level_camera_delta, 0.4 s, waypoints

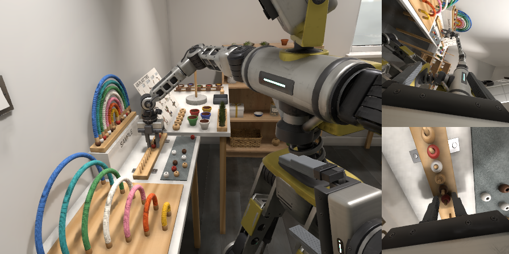R -200 549 1020, 0 100 0, 99 0 -12, 31. L 141 258 295, -27 25 93, -15 -96 22, 110. Base. Camera 587, -2 42 91, 100 5 0

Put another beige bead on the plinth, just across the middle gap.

R500487500499500501500 L500500500499500500500 B500500500
